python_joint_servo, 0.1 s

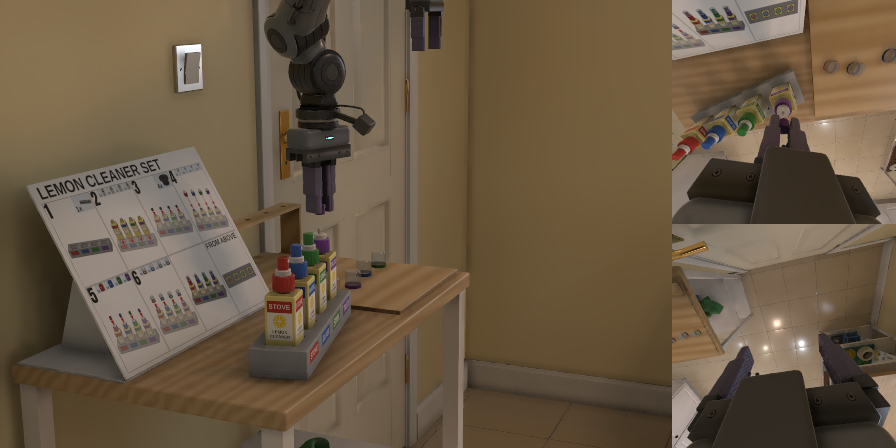R joints -38 111 22 127 -66 3 138, 349 -394 410, 0 0 -100, 0 -100 0, 94. L joints 39 80 -89 118 -47 -28 96, 236 393 194, 0 0 -100, -35 -94 0, 15. Torso joints 761. Base. Camera -477 1834 505, 42 -88 -21, -90 -43 -1
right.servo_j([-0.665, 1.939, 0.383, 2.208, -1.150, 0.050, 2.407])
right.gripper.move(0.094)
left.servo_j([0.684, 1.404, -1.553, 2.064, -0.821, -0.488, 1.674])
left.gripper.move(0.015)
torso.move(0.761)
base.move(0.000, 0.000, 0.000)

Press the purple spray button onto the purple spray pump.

left.servo_j([0.680, 1.397, -1.555, 2.053, -0.814, -0.490, 1.663])
left.gripper.move(0.000)
